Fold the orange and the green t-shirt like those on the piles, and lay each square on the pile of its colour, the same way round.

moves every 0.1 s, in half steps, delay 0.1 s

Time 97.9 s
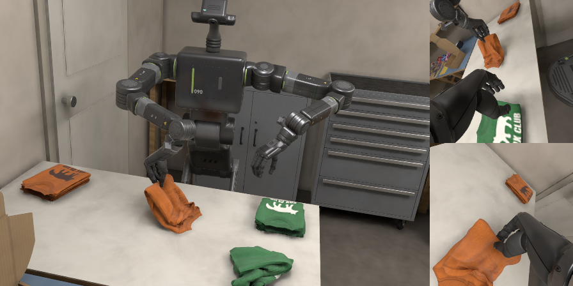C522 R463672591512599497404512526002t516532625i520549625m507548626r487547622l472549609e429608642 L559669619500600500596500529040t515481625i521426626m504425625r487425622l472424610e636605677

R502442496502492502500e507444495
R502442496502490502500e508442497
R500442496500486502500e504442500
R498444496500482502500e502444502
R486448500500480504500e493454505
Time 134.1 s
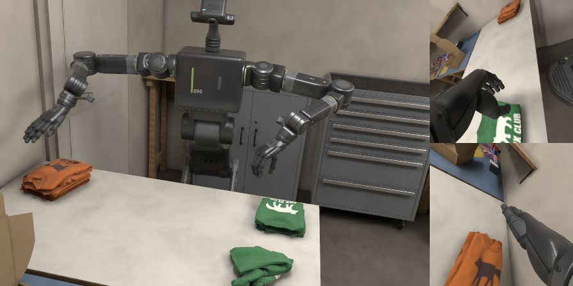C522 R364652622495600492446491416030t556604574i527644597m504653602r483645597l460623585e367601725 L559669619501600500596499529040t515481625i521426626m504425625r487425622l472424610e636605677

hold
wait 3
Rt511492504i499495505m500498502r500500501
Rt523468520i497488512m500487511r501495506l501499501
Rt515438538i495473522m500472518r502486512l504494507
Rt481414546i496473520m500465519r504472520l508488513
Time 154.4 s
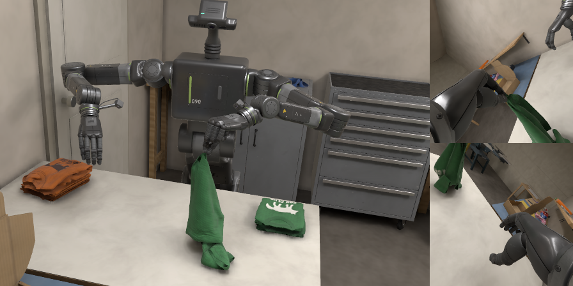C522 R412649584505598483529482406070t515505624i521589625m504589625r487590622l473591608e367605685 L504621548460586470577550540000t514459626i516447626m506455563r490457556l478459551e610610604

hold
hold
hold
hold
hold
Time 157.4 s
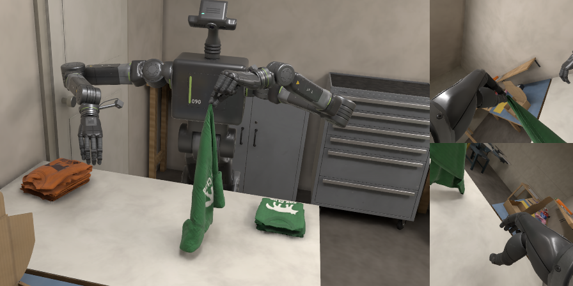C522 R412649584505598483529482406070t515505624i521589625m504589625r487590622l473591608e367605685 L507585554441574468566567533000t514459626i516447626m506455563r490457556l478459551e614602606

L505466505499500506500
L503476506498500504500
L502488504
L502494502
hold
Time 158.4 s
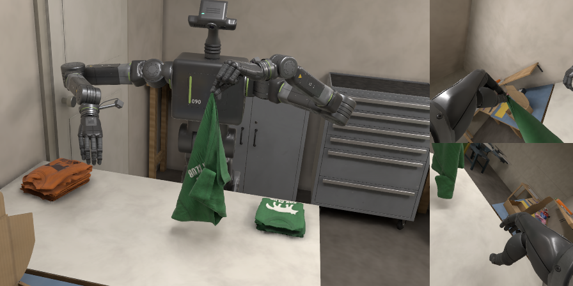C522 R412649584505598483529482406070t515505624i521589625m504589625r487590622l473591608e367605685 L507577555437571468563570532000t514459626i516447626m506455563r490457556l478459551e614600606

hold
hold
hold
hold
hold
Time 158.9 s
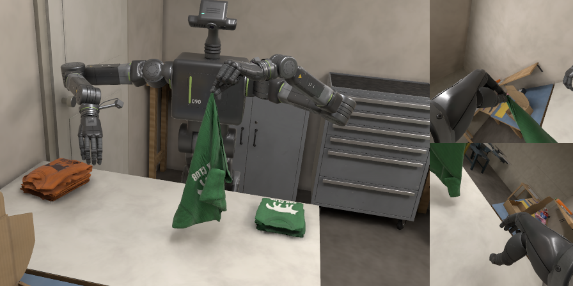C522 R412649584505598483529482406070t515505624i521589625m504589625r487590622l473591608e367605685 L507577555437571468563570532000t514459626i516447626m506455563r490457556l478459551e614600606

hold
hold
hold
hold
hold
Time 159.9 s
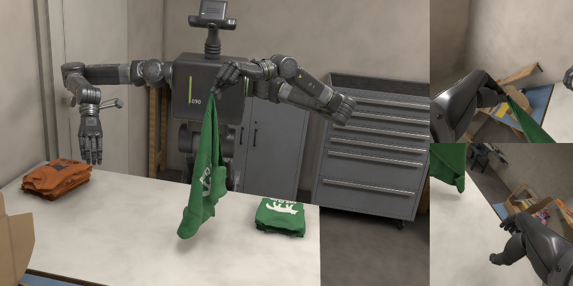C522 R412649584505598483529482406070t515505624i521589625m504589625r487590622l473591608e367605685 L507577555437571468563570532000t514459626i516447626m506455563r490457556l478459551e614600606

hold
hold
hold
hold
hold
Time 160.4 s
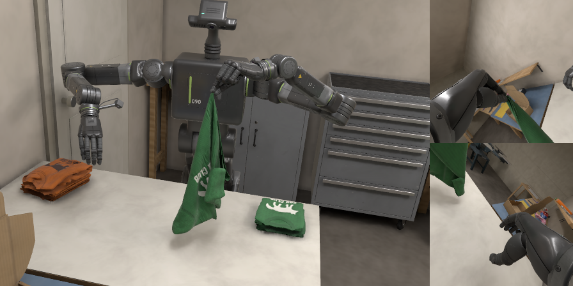C522 R412649584505598483529482406070t515505624i521589625m504589625r487590622l473591608e367605685 L507577555437571468563570532000t514459626i516447626m506455563r490457556l478459551e614600606

hold
hold
hold
hold
hold
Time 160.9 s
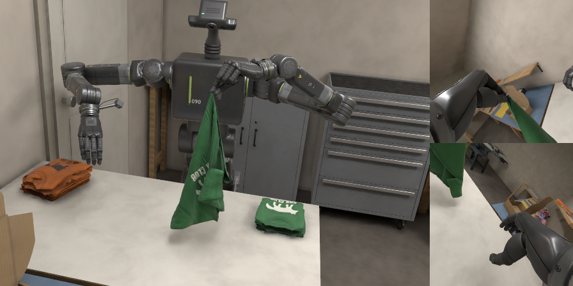C522 R412649584505598483529482406070t515505624i521589625m504589625r487590622l473591608e367605685 L507577555437571468563570532000t514459626i516447626m506455563r490457556l478459551e614600606

hold
hold
hold
hold
hold
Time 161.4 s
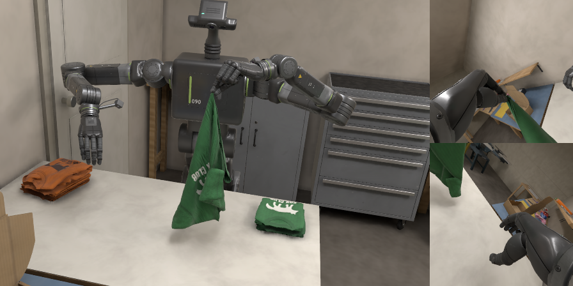C522 R412649584505598483529482406070t515505624i521589625m504589625r487590622l473591608e367605685 L507577555437571468563570532000t514459626i516447626m506455563r490457556l478459551e614600606

hold
hold
hold
hold
hold
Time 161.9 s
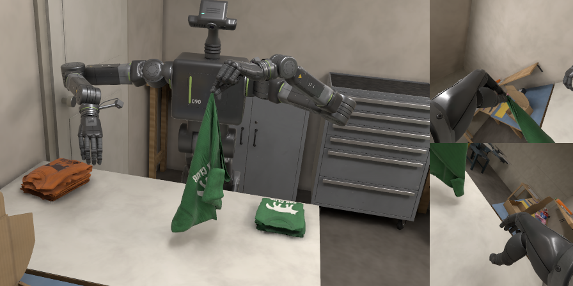C522 R412649584505598483529482406070t515505624i521589625m504589625r487590622l473591608e367605685 L507577555437571468563570532000t514459626i516447626m506455563r490457556l478459551e614600606

hold
hold
hold
hold
hold
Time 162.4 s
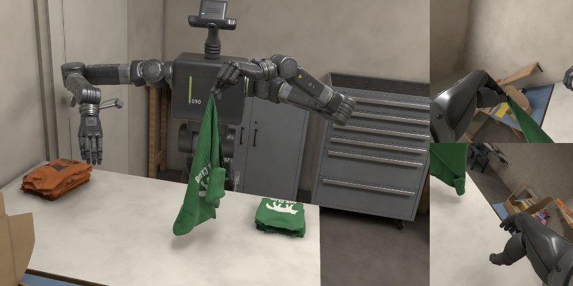C522 R412649584505598483529482406070t515505624i521589625m504589625r487590622l473591608e367605685 L507577555437571468563570532000t514459626i516447626m506455563r490457556l478459551e614600606

hold
hold
hold
hold
hold
hold
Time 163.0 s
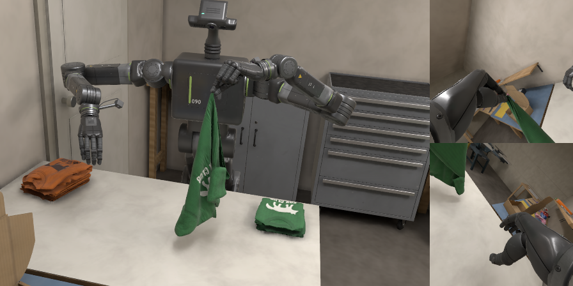C522 R412649584505598483529482406070t515505624i521589625m504589625r487590622l473591608e367605685 L507577555437571468563570532000t514459626i516447626m506455563r490457556l478459551e614600606

hold
hold
hold
hold
hold
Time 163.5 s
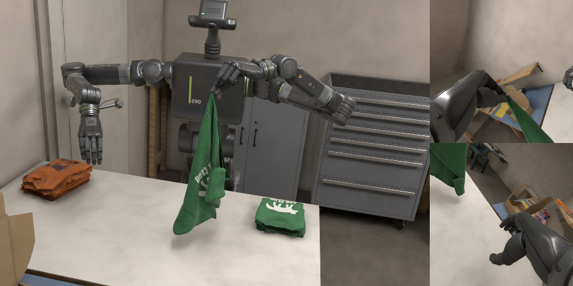C522 R412649584505598483529482406070t515505624i521589625m504589625r487590622l473591608e367605685 L507577555437571468563570532000t514459626i516447626m506455563r490457556l478459551e614600606

hold
hold
hold
hold
hold
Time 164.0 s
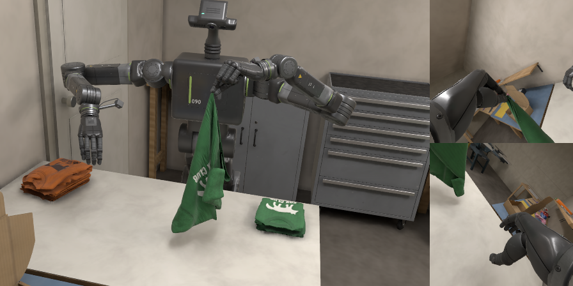C522 R412649584505598483529482406070t515505624i521589625m504589625r487590622l473591608e367605685 L507577555437571468563570532000t514459626i516447626m506455563r490457556l478459551e614600606

hold
hold
hold
hold
hold
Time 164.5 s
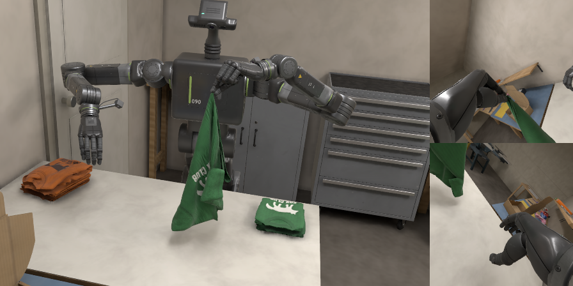C522 R412649584505598483529482406070t515505624i521589625m504589625r487590622l473591608e367605685 L507577555437571468563570532000t514459626i516447626m506455563r490457556l478459551e614600606

hold
hold
hold
hold
hold
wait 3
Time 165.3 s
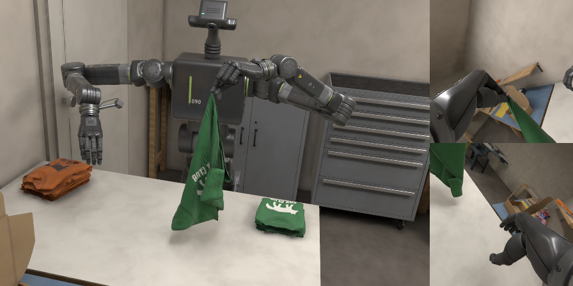C522 R412649584505598483529482406070t515505624i521589625m504589625r487590622l473591608e367605685 L507577555437571468563570532000t514459626i516447626m506455563r490457556l478459551e614600606

hold
hold
hold
hold
hold
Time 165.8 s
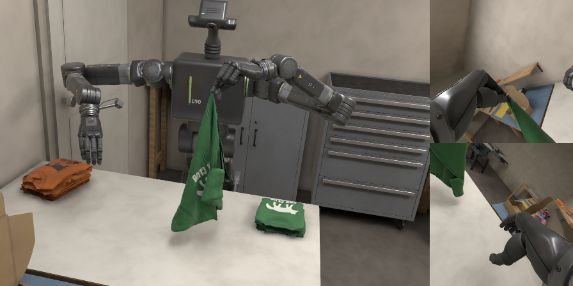C522 R412649584505598483529482406070t515505624i521589625m504589625r487590622l473591608e367605685 L507577555437571468563570532000t514459626i516447626m506455563r490457556l478459551e614600606

hold
hold
hold
hold
hold
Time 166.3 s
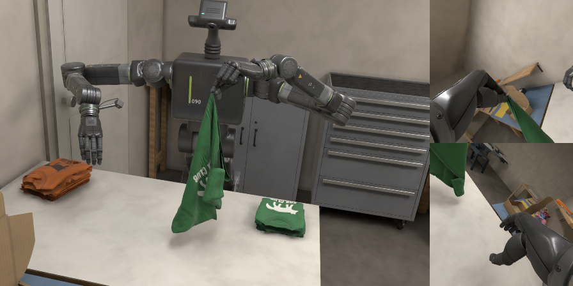C522 R412649584505598483529482406070t515505624i521589625m504589625r487590622l473591608e367605685 L507577555437571468563570532000t514459626i516447626m506455563r490457556l478459551e614600606

hold
hold
hold
hold
hold
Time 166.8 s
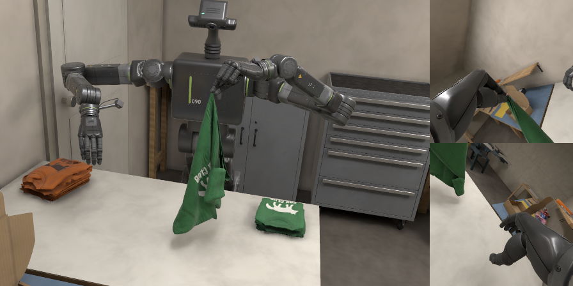C522 R412649584505598483529482406070t515505624i521589625m504589625r487590622l473591608e367605685 L507577555437571468563570532000t514459626i516447626m506455563r490457556l478459551e614600606

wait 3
Rt500498500i499502500m500495499r500499500
Rt499493501i497508501m500478491r500484496l500493502
Rt499487500i495511500m501459469r501459480l504467499
Rt500486499i495511499m502462455r502453455l507448478
Rt501490498i497508498m502478460r503469451l506456454
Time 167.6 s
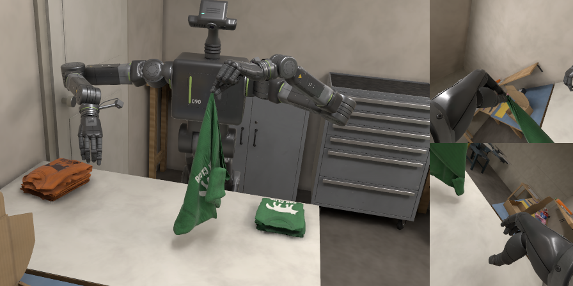C522 R412649584505598483529482406069t515498625i519597626m504565615r487571617l474580611e367605685 L507577555437571468563570532000t514459626i516447626m506455563r490457556l478459551e614600606

Rr502489469l502481454
hold
Rt500499500r500500498l500502493
Rt500507502i500497501r500501496l500501497
R502498502500498500500t500513501i500492501 L500498500
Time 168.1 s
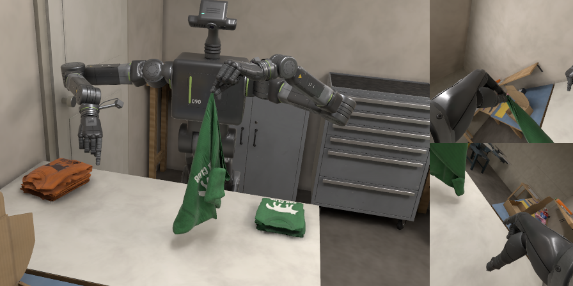C522 R412649584505598483529482406072t515488623i516605624m506544575r490539570l479539562e367605685 L507577555437571468563570532000t514459626i516447626m506455563r490457556l478459551e614600606

R502498504498494502500i499489501 L500498498500496502500
R505498505497492504500t500510500i499488500r500500499 L500498496500494502500
R507498505495490507500i500488500 L499498494500492500500
R507496505495488509500t500504498i500487500 L499498492500492500500
R507496505495486509500t500509499i500494500 L499498492500490500500
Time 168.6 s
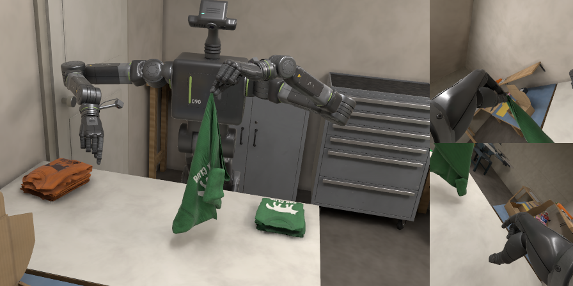C522 R413649585503598481534481408049t515503625i515590625m506544575r490540567l478539560e367604685 L507577554438571466562571534000t514459626i516447626m506455563r490457556l478459551e613600606

R509496505495486507500t500511500i500495500 L499498490500490500500
R509498507495486507500t500505500i500495500m500500499r500500499 L499498490498490500500
R509498507497486508500t500513499i501483498m500500497r500500497l501500498 L499500490498490500500
R511496505497486508500t500502500i500498500m500500499r499500500l501500500 L499498492500490500500
R512496503495486507500t500510499i501492499r500500499l500500499 L497498492500490500500
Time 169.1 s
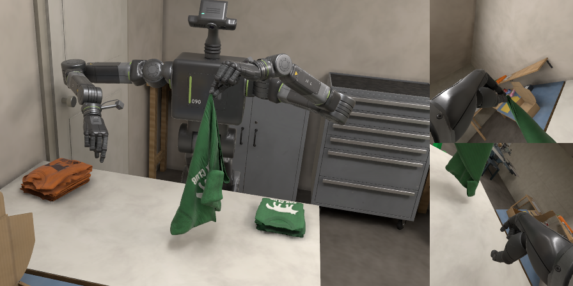C522 R414649586498597477547481414032t515514624i515576625m506544574r490540565l479539559e367603686 L506577551441571460559571539000t514459626i516447626m506455563r490457556l478459551e612599605

R512496503495488507500t500496501i500508501m500500502r500500501l500500501 L497498492500490500500
R513496505495488509500r500500501 L497498492500490500500
R515496504495486509500i499507501 L499496490500490500500
R514496502495486509500t500498500 L499498490500490500500
R514496502495486507500 L499498490500490502500
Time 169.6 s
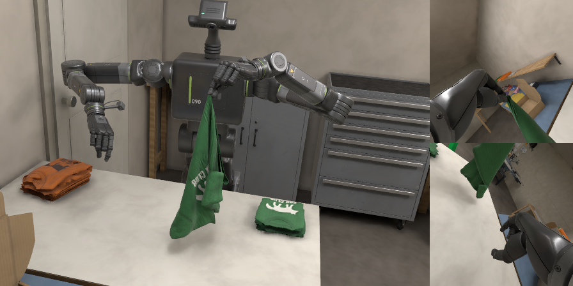C522 R417648587494596473558481421032t515515625i515579625m506543574r490540566l479539559e367603686 L505577549445571455555571545000t514459626i516447626m506455563r490457556l478459551e610598603

R516496502495486507500 L497498492500490502500
R516496502495488509500 L497498492500490500500
R518496502495488509500 L497498492498490500500e489492493
R518496502495486509500 L499498490500490500500
R516496502495486507500 L499500490500490500500
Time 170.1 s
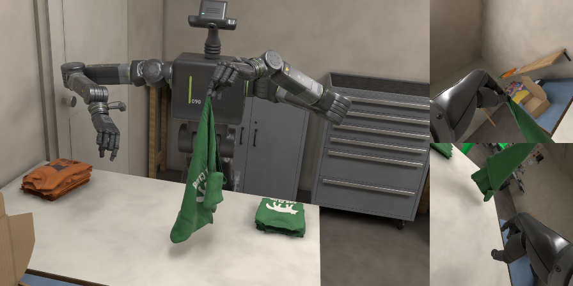C522 R421648587491594467568482429033t515514625i515580626m506543574r490540566l479539559e367605684 L504577546449571451550571549000t514459626i516447626m506455563r490457556l478459551e608598601

R516496502495486507500 L499500492500490500500
R518496500495486509500 L497498492500490500500
R520496500497486508500 L497498492500490500500
R520496502497488506500 L497498490500490500500
R520496502495488507500 L497498490498490500500
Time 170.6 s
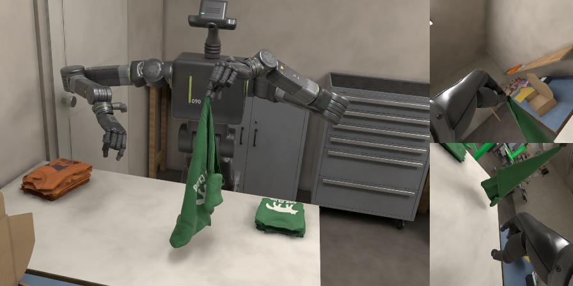C522 R425647587489592462578485439033t515514625i515580626m506544574r490540566l479539559e367608682 L503577543454571446546571554000t514459626i516447626m506455563r490457556l478459551e605597599

R520496502495486509500 L497498492498490500500
R520496500495486509500 L499498492500490500500
R522496499495486509500 L497498492500490500500
R520496500495486509500 L497498490500490500500
R520496500495486507500 L497498492500490500500
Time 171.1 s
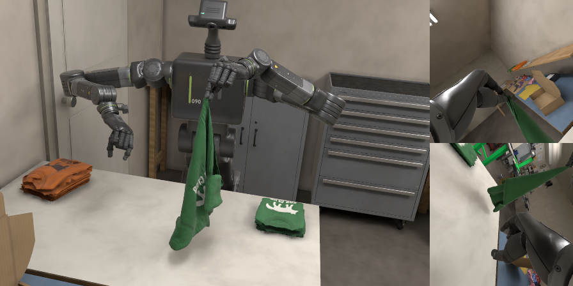C522 R430646586487589457586488450033t515514625i515580626m506544574r490540566l479539559e368612679 L502577540459571442541571557000t514459626i516447626m506455563r490457556l478459551e601597597

R522496499495488507500 L497498492500490500500
R522494499495488509500 L499498492500490500500
R522494499495486509500 L497498492500490500500
R522496499495486507500 L497498492500490500500
R524496501495486507500 L497498490500490500500
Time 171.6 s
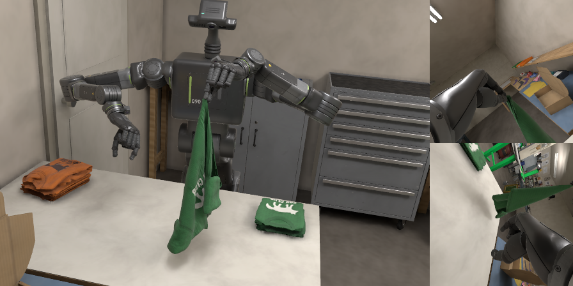C522 R435646586487586451592492461033t515514625i515580626m506544574r490540566l479539559e369616674 L501577538464571439536571561000t514459626i516447626m506455563r490457556l478459551e597597594

R522494499495486509500 L497498490500490502500
R522494499495486509500 L497498492498490500500
R522496499495488509500 L497498492498490500500
R522496499495488507500 L497496492500490500500
R524496499493492507500 L497498492500488500500
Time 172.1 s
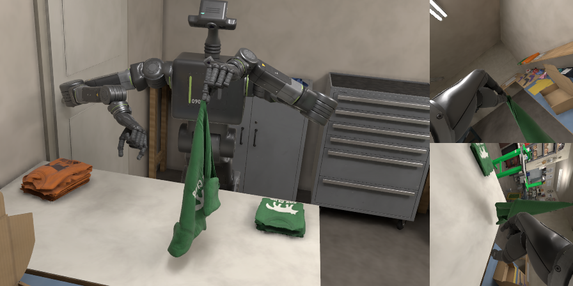C522 R440645585487583446596497472033t515514625i515580626m506544574r490540566l479539559e371620669 L500577535469570436531571564000t514459626i516447626m506455563r490457556l478459551e593596592

R524496499491496505500 L497498492500486500500
R526496499489500505500 L497498492500484500500
R528496499488502503500 L497496492500482500500
R530496498488504503500 L495498493500484500500
R530494498486504504500 L495498493500484500500e477484493
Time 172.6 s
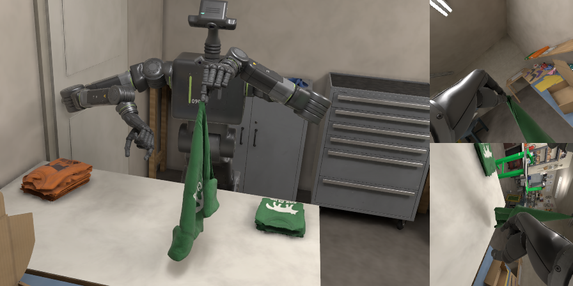C522 R446644584485578439597500476033t515514625i515580626m506544574r490540566l479539559e373624665 L499577532477571433523571567000t514459626i516447626m506455563r490457556l478459551e587595590

R532494496486502504500 L497498492500484500500e475486493
R534494496486502504500 L497496492498482500500
R536496496486504504500 L495498493500482500500
R536496496486504504500 L495498493500484500500t506461481
R535494494488502503500 L495496493500484500500
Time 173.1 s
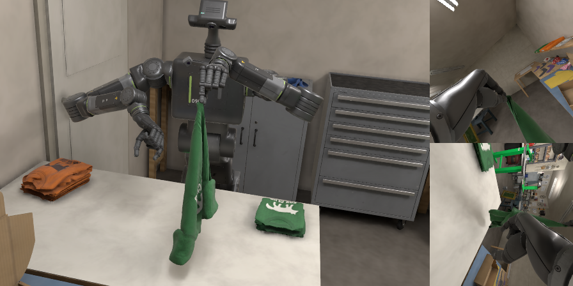C522 R454643582481570431596500474033t515514625i515580626m506543574r490540566l479539559e378631659 L498577529488571430512571570000t514459626i516447626m506455563r490457556l478459551e579592588

R537494493488502503500 L495498493500484500500
R539494493486504504500 L495498493500484500500
R539496493486504504500 L497498492498484500500
R539494493487502506500 L495496493498484500500
R541494493487502506500 L495496493500484500500
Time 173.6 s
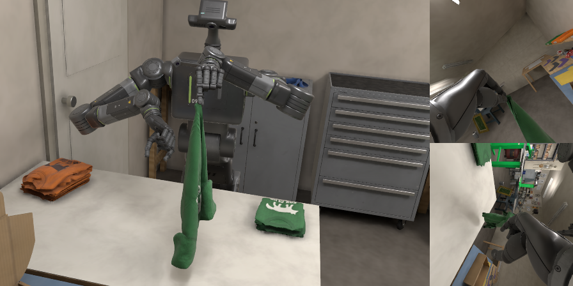C522 R464642580476560424595500470033t515514625i515580626m506543574r490540566l479539559e387640650 L497577526499571429501571571000t514459626i516448626m506455563r490457556l478459551e571590586

R541494491486502504500 L495496493500484500500
R541494491488504503500 L495498493500484500500
R541494491488504503500 L495498493500482500500
R543494491486502504500 L495498493500482500500
R539496491488502503500 L495496493498486500500
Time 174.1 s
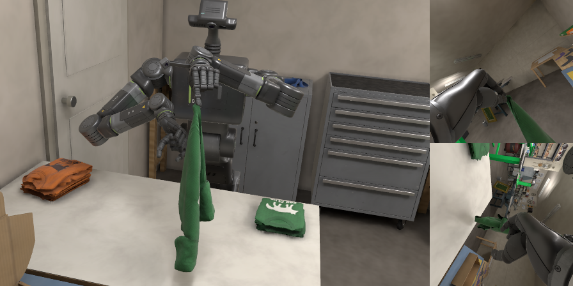C522 R474641577472551418595500467033t515514625i515580626m506544574r490540566l479539559e398648642 L495577524509571430490570570000t513459626i516448626m506455563r490457556l478459551e562588585

R534496494490502503500 L495496495498488500500
R526496497492502503500 L498496496500490500500e482486502
R518496498494500503500 L498498500500494500500e488490501
R510496499496500500500
hold
